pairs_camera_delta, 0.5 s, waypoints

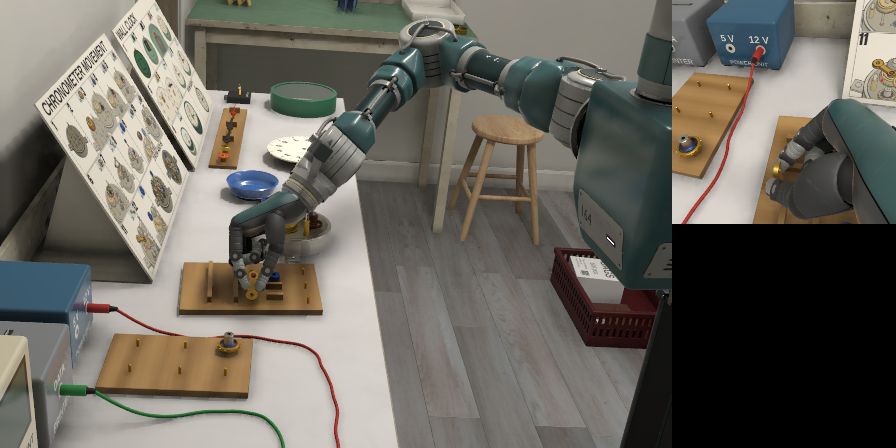R -117 79 1173, -5 97 -26, -100 -6 -1, 0, tips 14 37 125, 16 56 125, 7 45 68, -10 41 60, -22 40 54. Camera 623, 8 -90 -43

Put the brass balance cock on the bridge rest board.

position x=-2 y=+4 z=+4 rotation rx=+0.1 ry=+0.0 rz=+0.0 thumb thumb_x=+1 thumb_y=+5 thumb_z=-1 index index_x=+0 index_y=-6 index_z=-1 middle middle_x=+0 middle_y=+0 middle_z=+0 ring ring_x=-1 ring_y=+0 ring_z=-1 little little_x=+0 little_y=+0 little_z=-1
